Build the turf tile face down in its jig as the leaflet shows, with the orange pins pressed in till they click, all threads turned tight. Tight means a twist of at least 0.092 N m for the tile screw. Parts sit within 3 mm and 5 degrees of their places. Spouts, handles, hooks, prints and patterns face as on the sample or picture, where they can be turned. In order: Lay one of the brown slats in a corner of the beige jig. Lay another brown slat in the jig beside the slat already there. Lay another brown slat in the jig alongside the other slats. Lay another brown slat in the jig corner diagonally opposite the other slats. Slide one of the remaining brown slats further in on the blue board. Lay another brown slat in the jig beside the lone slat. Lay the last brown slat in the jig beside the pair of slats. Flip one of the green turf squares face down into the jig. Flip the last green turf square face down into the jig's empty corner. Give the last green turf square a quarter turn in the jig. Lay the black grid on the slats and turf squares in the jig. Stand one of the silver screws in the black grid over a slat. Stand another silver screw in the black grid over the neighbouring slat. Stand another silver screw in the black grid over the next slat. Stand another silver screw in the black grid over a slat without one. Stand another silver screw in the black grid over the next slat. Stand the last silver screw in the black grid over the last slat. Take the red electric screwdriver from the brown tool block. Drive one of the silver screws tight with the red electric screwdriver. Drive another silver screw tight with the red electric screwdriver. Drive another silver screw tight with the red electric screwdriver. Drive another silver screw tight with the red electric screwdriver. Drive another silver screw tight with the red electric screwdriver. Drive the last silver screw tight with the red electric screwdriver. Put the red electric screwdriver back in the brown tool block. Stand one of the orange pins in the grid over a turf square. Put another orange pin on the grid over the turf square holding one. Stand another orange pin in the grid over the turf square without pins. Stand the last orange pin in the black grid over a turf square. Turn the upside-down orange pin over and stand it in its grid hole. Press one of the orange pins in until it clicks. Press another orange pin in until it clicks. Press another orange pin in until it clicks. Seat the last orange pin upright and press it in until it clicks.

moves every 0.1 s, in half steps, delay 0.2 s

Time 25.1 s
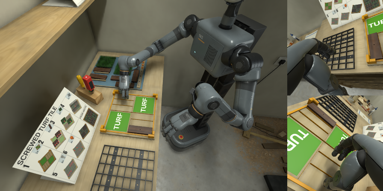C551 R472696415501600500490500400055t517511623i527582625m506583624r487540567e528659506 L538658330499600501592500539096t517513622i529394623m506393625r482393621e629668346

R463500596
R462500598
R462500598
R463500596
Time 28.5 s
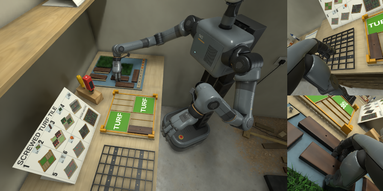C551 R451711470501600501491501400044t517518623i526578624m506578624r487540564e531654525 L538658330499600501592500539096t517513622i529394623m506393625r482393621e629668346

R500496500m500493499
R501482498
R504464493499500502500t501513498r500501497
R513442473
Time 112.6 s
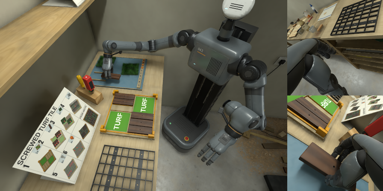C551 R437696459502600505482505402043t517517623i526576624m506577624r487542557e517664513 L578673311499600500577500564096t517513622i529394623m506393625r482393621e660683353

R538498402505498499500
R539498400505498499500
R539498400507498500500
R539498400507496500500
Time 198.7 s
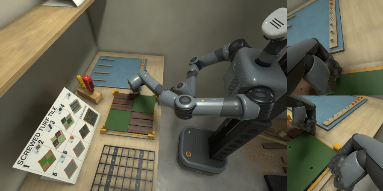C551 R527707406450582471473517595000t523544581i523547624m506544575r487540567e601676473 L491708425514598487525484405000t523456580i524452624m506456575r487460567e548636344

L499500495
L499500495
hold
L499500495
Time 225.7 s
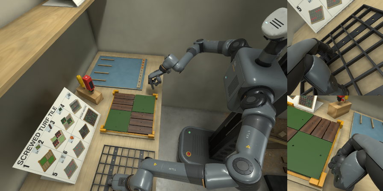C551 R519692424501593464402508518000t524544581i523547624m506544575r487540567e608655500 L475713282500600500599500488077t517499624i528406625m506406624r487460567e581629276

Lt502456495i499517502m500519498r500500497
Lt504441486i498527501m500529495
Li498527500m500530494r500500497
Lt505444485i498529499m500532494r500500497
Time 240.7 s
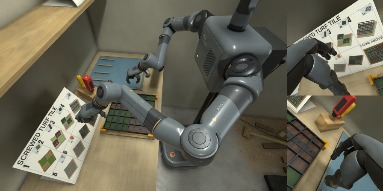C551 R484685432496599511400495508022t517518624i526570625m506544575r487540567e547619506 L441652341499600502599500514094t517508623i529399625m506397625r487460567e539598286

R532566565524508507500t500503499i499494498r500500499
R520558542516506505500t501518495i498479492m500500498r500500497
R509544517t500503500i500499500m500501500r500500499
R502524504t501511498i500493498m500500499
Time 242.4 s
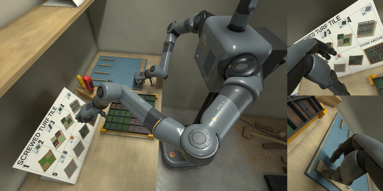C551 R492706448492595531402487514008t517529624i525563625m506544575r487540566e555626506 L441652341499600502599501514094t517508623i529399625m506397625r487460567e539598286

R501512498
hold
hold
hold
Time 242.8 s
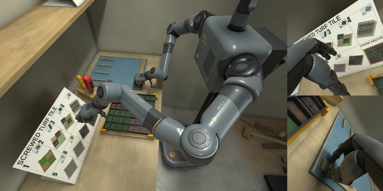C551 R492709448492595531402487514008t517529624i525563625m506544575r487540566e554627505 L441652341499600502599501514094t517508623i529399625m506397625r487460567e539598286

R501500503
hold
hold
R500500500
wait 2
Rt500506500i500496500
hold
Rt500506500i500495500
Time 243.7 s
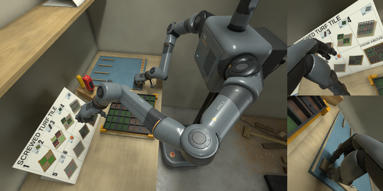C551 R492709448492595531402487514008t517529624i525563625m506544575r487540566e554627505 L441652341499600502599501514094t517508623i529399625m506397625r487460567e539598286

Rt500505500i500495500
Rt500501500i499495500
Rt500500499i499495500
Rt500504499i500499500
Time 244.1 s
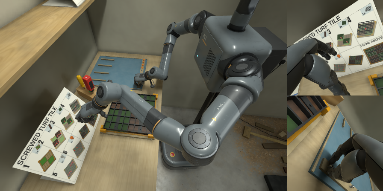C551 R492709448492595531402487514000t517534624i525558625m506544575r487540566e554627505 L441652341499600502599501514094t517508623i529399625m506397625r487460567e539598286

Rt501506499i500498499m500500498r500500499
Rm500500497r500500498
Rr500500497
Rm500500498
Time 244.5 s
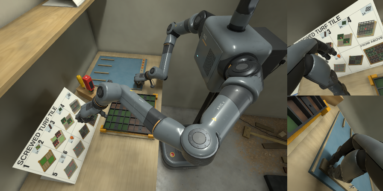C551 R492709448492595531402487514000t516534624i524556625m506544575r487540566e554627505 L441652341499600502599501514094t517508623i529399625m506397625r487460567e539598286

hold
hold
R499492502 L500500500
R498480499
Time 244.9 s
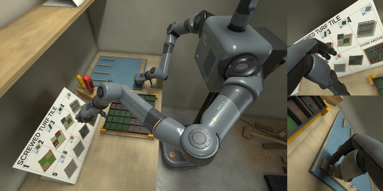C551 R492709448492595531402487514000t517535624i524556625m506544572r487540564e554627505 L441652341499600502599501514094t517508623i529399625m506397625r487460567e539598286

R501462491
R501448478502498501500
R503448446502494501500e478504485
R506456413500492500500e465524464
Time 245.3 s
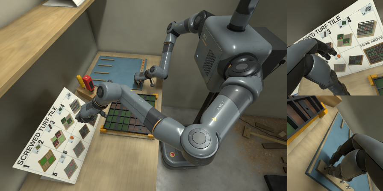C551 R492705448492595531402487514000t517537624i524557625m506544572r487540563e554626506 L441652341499600502599501514094t517508623i529399625m506397625r487460567e539598286

R508472394500492500500e461540443
R507488388500492500500e460548429
R507496388500492500500e463546421
R508500389500492500500e465542417
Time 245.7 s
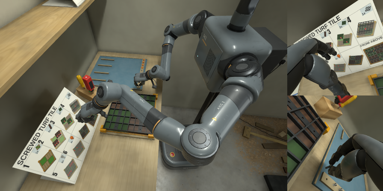C551 R493695431490595531401487509000t517537624i524557625m506544572r487540563e548630499 L441652341499600502599501514094t517508623i529399625m506397625r487460567e539598286

R508500389500492500500e468536412
R507500388500492500500e471530410
R507500388500492500500e475524407
R507500388498492499500e480518407
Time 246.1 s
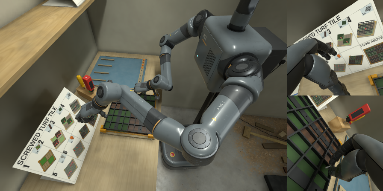C551 R494695407488594530401486503000t517537624i524557625m506544572r487540563e540639481 L441652341499600502599501514094t517508623i529399625m506397625r487460567e539598286

R507500388498490499500e485512406
R507498391500490500500e488508405
R507498391499492502500e492502403
R507500391497492501500e498496404
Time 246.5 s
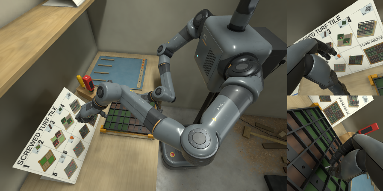C551 R496695383486594530401486496000t517537624i524557625m506544572r487540563e536643460 L441652340499600502599501514094t517508623i529399625m506397625r487460567e539597286

R507508400498492499500e505492411
R508516414500492500500e507492423
R508520438499494502500e500486444
R506518462497496501500e495482465
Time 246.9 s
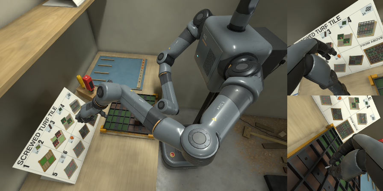C551 R497695360484594529401486491000t517537624i524557625m506544572r487540563e535643439 L441652340499600502599501514094t517508623i529399625m506397625r487460567e539597286

R502510485t500503499i500497499m500500499e495488485
R502504497
hold
hold
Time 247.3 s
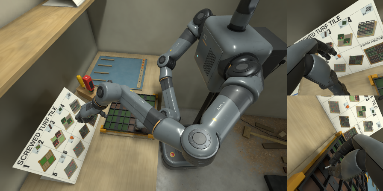C551 R498699350483594528402486488000t517537624i524557625m506544572r487540563e535640429 L441652340499600502599501514094t517508623i529399625m506397625r487460567e539597286

R499504502498500499500
R496506502496500500500e488492509
R495508504494500499500e482488511
R495508504494500499500e488492509
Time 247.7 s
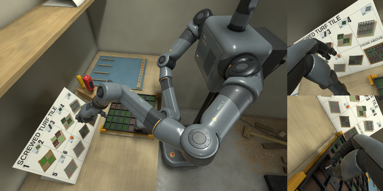C551 R498699350483595527402486488000t516537624i524557625m506544571r487540563e535640430 L441652340499600502599501514094t517508623i529399625m506397625r487460567e539597286

R498506503e494496506
R497504505
R496504502
R496504502
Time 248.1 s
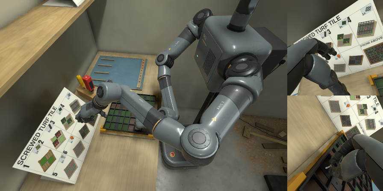C551 R497701351483596524402486488000t516537624i524557625m506544571r487540563e532638431 L441652341499600502599501514094t517508623i529399625m506397625r487460567e539597286

R499504502
hold
hold
R501500498
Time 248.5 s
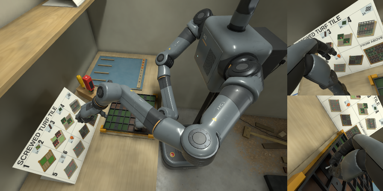C551 R497702351483596524402486488000t516537624i524557625m506544571r487540563e532638432 L441652340499600502599501514094t517508623i529399625m506397625r487460567e539597286

hold
hold
R502500501
hold
hold
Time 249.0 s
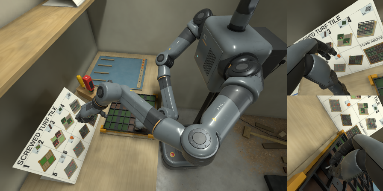C551 R497702351483596524402486488000t516537624i524557625m506544571r487540563e532638432 L441652340499600502599501514094t517508623i529399625m506397625r487460567e539597286

R500502500
R502504501
R502502501t502503499i500496499
hold
hold
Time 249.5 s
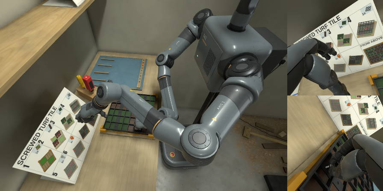C551 R497702351483596524402486488000t516537624i524556625m506544571r487540563e532638432 L441652340499600502599501514094t517508623i529399625m506397625r487460567e539597286

hold
R500496500
R498494499
hold
R501496498
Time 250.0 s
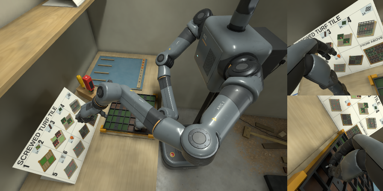C551 R497702351483596524402486488000t517537624i524556625m506544571r487540563e532638432 L441652341499600502599501514094t517508623i529399625m506397625r487460567e539597286

hold
hold
R502482501t500502499i500498499
R501468510t500501500i500499500
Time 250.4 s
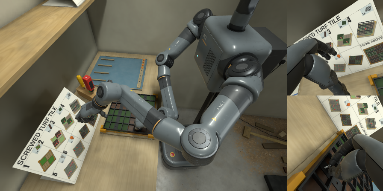C551 R497702351483596524402486488000t517537624i524555625m506544571r487540563e532638432 L441652341499600502599501514094t517508623i529399625m506397625r487460567e539597286

R497468545500504500500t500497500i500503500m500500501r500500501
R496476583502506501500t500491501i501509501m500500502r500500502
R495486605503508499500i501509500m500500503e485500593
R494494610503508499500m500500503r500500502e491494596
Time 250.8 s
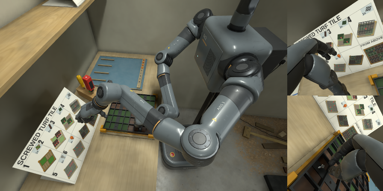C551 R497697355484596524402486489000t517538623i524554625m506544571r487540564e531638437 L441652340499600502599501514094t517508623i529399625m506397625r487460567e539597286

R496500611503508499500e501494598
R496500611503508499500r500500501e508492597
R495500608503508499500e512486595
R495500608503508499500e517480591
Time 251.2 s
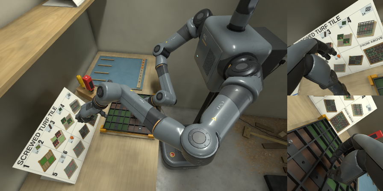C551 R496695375485596525401486493007t517530624i525563625m506544574r487540566e529638457 L441652341499600502599501514094t517508623i529399625m506397625r487460567e539597286

R496500611502508501500e520474590
R496500611502508501500e523470587
R497502609503508499500e528468583
R495500608503508499500e533462579
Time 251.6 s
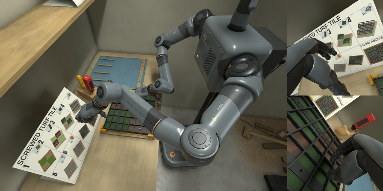C551 R495695402487595527401486500007t517530624i525563625m506544575r487540566e533633478 L441652340499600502599501514094t517508623i529399625m506397625r487460567e539597286

R495500608503508499500e537456577
R495500608502508501500e538452570
R495502608502510501500e541450565
R495506608503508499500e540448558
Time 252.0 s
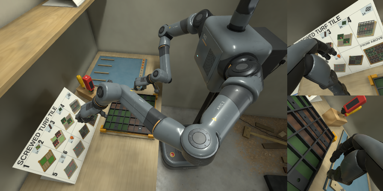C551 R494695426489595529401487505007t517530624i525563625m506544575r487540566e540625496 L441652340499600502599501514094t517508623i529399625m506397625r487460567e539597286

R496518604501508498500e539454548
R495530592500508500500e536468534
R497534558e520490514
R500534523
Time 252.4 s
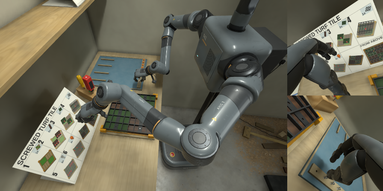C551 R493697449491595531401487511007t517530624i525563625m506544575r487540566e549614509 L441652341499600502599500514094t517508623i529399625m506397625r487460567e539598286

R500522504
R500508500
hold
hold
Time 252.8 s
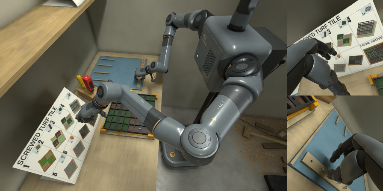C551 R493703457492595531402487514007t517530624i525563625m506544575r487540566e552614511 L441652341499600502599501514094t517508623i529399625m506397625r487460567e539598286

R500508500
R500516500
R500520500501500498500
R501520498
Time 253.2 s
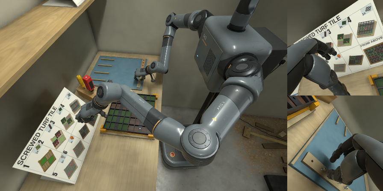C551 R493704457492595531402487513007t517530624i525563625m506544575r487540566e551614510 L441652341499600502599501514094t517508623i529399625m506397625r487460567e539598286

R501516498
R502512501
hold
R500502500
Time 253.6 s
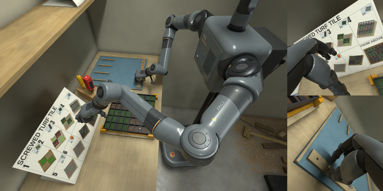C551 R493709457492595531402488513007t517530624i525563625m506544575r487540566e551617509 L441652340499600502599501514094t517508623i529399625m506397625r487460567e539598286

hold
hold
Rt500504500i500498501
Rt500506500i500496501
Rt500506500i500495500
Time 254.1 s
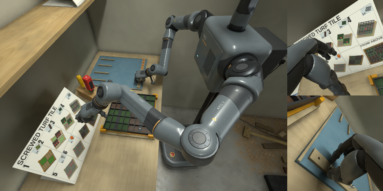C551 R493709457492595531402488513007t517530624i525563625m506544575r487540566e551617509 L441652340499600502599501514094t517508623i529399625m506397625r487460567e539598286

Rt500506499i500493499
Rt500501499i500493499
Ri500496500
Rt500504499i500497499m500500499r500500499
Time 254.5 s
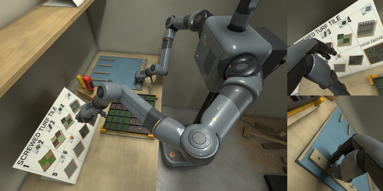C551 R493709457492595531402488513000t517534624i525558625m506544575r487540566e551617509 L441652341499600502599501514094t517508623i529399625m506397625r487460567e539598286

Rt500505499m500500498r500500498
Rm500500497
Rr500500498
hold
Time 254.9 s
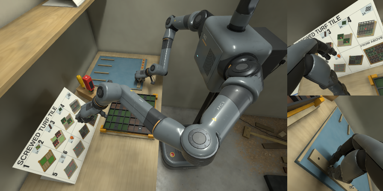C551 R493709457492595531402488513000t517534624i524556625m506544574r487540566e551617509 L441652340499600502599501514094t517508623i529399625m506397625r487460567e539598286

hold
hold
R500492500
R500480500
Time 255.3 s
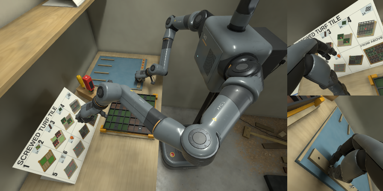C551 R493709457492595531402488513000t517535624i524556625m506544572r487540564e551617509 L441652340499600502599501514094t517508623i529399625m506397625r487460567e539598286

R500464496
R501450482e493480505
R503446451e477498487
R504454417e465524468
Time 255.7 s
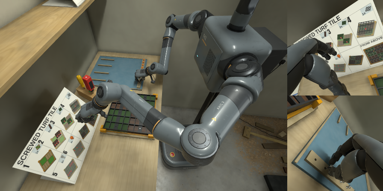C551 R493706457492595531402488513000t516536623i524557625m506544572r487540564e552615510 L441652341499600502599500514094t517508623i529399625m506397625r487460567e539598286

R506470397e458548448
R507488391e456558436
R507496391e456560424
R509500392e460556417
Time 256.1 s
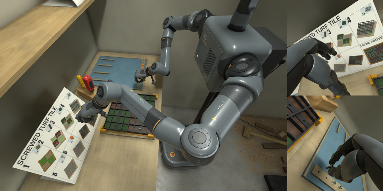C551 R494696441492595531402487513000t516536623i524557625m506544572r487540564e545619504 L441652341499600502599501514094t517508623i529399625m506397625r487460567e539597286

R507500391e465552413
R507500391e468546408
R507498391e473538403
R506500393e478530402
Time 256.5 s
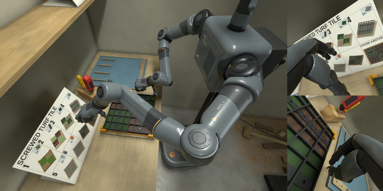C551 R495695418492595532402487513000t516536623i524557625m506544572r487540564e537631487 L441652341499600502599501514094t517508623i529399625m506397625r487460567e539598286

R506500393e485526399
R509500392499500502500e490520397
R509500392e496514396
R508500394e499506398
